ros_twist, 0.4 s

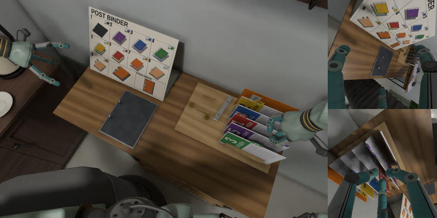R 239 -666 205, 8 12 -99, 9 99 13, 18, tips 0 -18 147, 15 9 146, -15 9 146. L 618 63 234, 2 -71 -71, 42 -64 65, 142, tips 0 82 147, 71 -41 147, -71 -41 147. Base. Camera 99 -289 866, 40 -3 -92, -14 -99 -3

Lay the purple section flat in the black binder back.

right_twist: {linear: {x: 0.003, y: -0.003, z: -0.059}, angular: {x: 0.00, y: 0.00, z: 0.00}}
right_gripper: {position: 0.018}
right_thumb: {thumb_x: 0.000, thumb_y: 0.000, thumb_z: 0.000}
right_index: {index_x: 0.000, index_y: 0.000, index_z: 0.000}
right_middle: {middle_x: 0.000, middle_y: 0.000, middle_z: 0.000}
left_twist: {linear: {x: 0.000, y: 0.000, z: 0.000}, angular: {x: 0.00, y: 0.00, z: 0.00}}
left_gripper: {position: 0.142}
left_thumb: {thumb_x: 0.000, thumb_y: 0.000, thumb_z: 0.000}
left_index: {index_x: 0.000, index_y: 0.000, index_z: 0.000}
left_middle: {middle_x: 0.000, middle_y: 0.000, middle_z: 0.000}
cmd_vel: {linear: {x: 0.000, y: 0.000}, angular: {z: 0.000}}
